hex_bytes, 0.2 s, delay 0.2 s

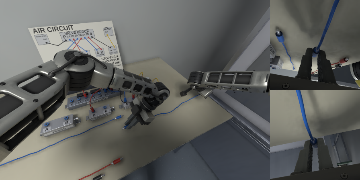R 400 432 407, 61 73 30, -43 -1 90, 12. L -30 434 209, -61 74 -30, 44 0 -90, 12. Base. Head 0 45. Camera 476, 0 71 71, 100 0 0

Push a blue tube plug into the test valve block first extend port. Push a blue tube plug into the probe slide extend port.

8E985E59489E9D5904FFF6DF75573B7809C7733FFF800800800800800
